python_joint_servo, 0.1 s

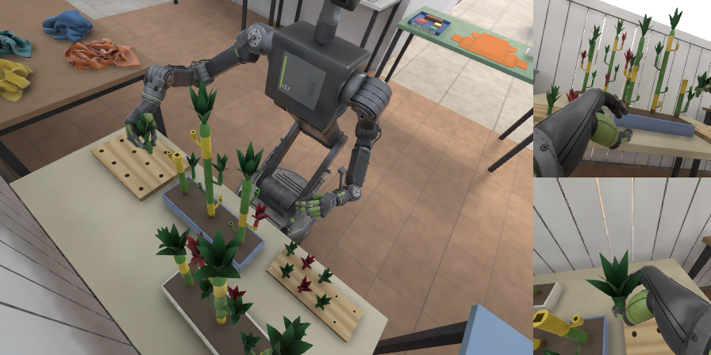R joints 23 44 -11 111 47 -68 62, 541 -258 221, 24 59 -77, 92 -40 -1, 16, tips 15 28 124, 24 57 125, 6 61 125, -10 43 56, -22 42 51. L joints -43 0 22 110 129 -50 -71, 269 213 74, 57 -74 -35, -76 -32 -56, 28, tips 14 -25 125, 24 -68 125, 6 -69 125, -10 -41 66, -21 -40 59. Torso joints 359. Base. Camera 801 367 872, -53 -31 -79, -64 76 13
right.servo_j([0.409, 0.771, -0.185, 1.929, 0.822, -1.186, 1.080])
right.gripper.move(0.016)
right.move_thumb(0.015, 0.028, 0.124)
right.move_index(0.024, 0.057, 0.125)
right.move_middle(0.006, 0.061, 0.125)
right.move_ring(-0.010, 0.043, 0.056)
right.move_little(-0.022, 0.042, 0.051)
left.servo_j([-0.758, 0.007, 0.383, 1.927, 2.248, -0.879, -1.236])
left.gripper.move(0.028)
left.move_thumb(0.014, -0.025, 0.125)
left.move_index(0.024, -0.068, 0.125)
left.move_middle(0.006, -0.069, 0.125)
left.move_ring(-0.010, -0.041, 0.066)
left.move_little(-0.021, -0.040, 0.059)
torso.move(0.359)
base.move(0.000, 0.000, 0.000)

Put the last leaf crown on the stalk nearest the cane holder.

right.servo_j([0.528, 0.751, -0.233, 2.055, 0.791, -1.386, 1.220])
right.gripper.move(0.001)
right.move_thumb(0.016, 0.039, 0.122)
right.move_index(0.023, 0.050, 0.123)
right.move_middle(0.006, 0.055, 0.123)
right.move_ring(-0.011, 0.043, 0.056)
left.move_thumb(0.015, -0.025, 0.124)
left.move_little(-0.021, -0.039, 0.059)
